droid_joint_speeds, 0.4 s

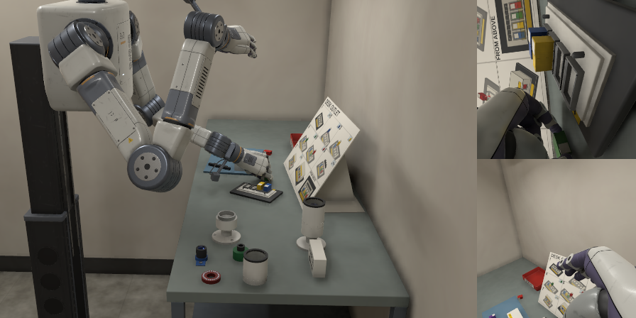R joints 38 29 -6 133 -96 82 -135, 405 -67 493, -20 75 -63, 84 46 28, 96, tips 15 -12 123, 21 106 124, 4 106 125, -13 107 122, -28 104 102. L joints 7 30 -40 95 -30 -54 14, 534 265 16, 38 65 -65, -86 50 0, 12, tips 15 -28 124, 16 -68 125, 6 -44 65, -10 -41 59, -21 -40 53. Torso joints 917. Base. Camera 447 -1429 700, 0 94 -34, 100 1 2

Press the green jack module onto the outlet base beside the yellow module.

[0.00, 0.00, 0.00, 0.00, 0.00, 0.00, 0.00, 0.00, 0.000, 0.000, 0.000, 0.000, 0.000, 0.000, 0.000, 0.000, 0.000, 0.000, 0.000, 0.000, 0.000, 0.000, 0.000, -0.11, -0.09, 0.30, 0.52, 0.44, -0.65, 0.05, 1.00, 0.002, -0.008, -0.004, 0.001, 0.007, -0.003, 0.000, -0.003, -0.002, -0.001, -0.002, -0.002, 0.000, -0.001, -0.002, 0.000, 0.000, 0.000, 0.000]
